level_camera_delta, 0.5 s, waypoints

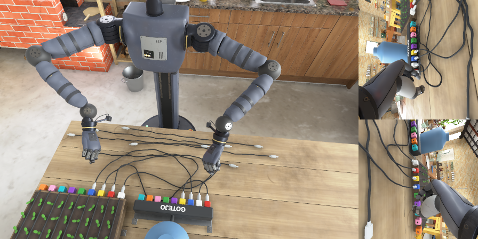R -412 894 456, -42 80 -43, 63 -8 -77, 10, tips 15 29 125, 15 64 126, 7 44 74, -10 40 66, -21 39 60. L 165 894 401, 34 85 -41, 83 -6 55, 10, tips 15 -30 124, 15 -65 126, 7 -44 74, -10 -40 66, -21 -39 59. Base. Camera 990, 0 79 61, 100 -1 0

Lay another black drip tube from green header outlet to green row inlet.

R474513566504565501499t500499500i501501500m500500500r500501500l500500500 L583510553493438501501t500500500i500500500m500500500r500500500l500500500 B500500500
